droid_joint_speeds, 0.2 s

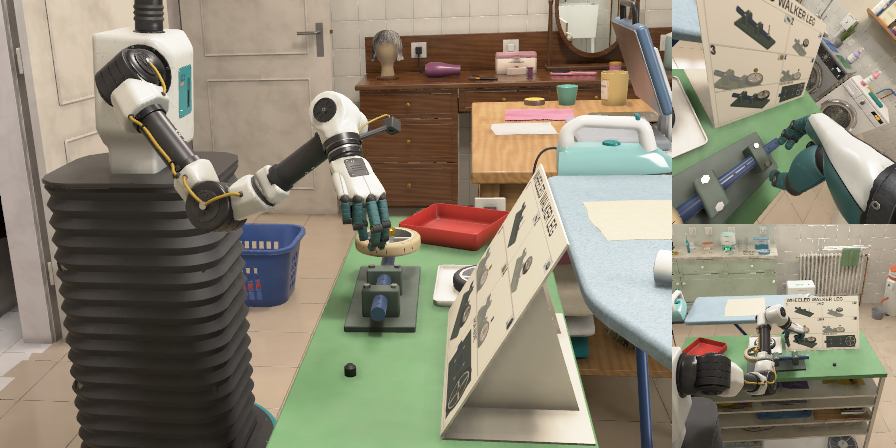R joints 42 23 89 -10 -103 47, 549 -461 146, 1 0 -100, 49 -87 0, 40, tips 15 19 124, 23 74 125, 6 74 125, -10 41 66, -21 39 60. Torso joints 281. Base. Camera 727 -1840 588, -16 94 -29, 99 15 -4

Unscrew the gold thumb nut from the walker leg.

[0.08, -0.67, 0.01, -0.87, -0.22, 0.18, 0.58, 0.000, 0.000, 0.000, 0.000, 0.000, 0.000, 0.000, 0.000, 0.000, 0.000, 0.000, 0.000, 0.000, 0.000, 0.000, 0.000, 0.000, 0.000, 0.00]
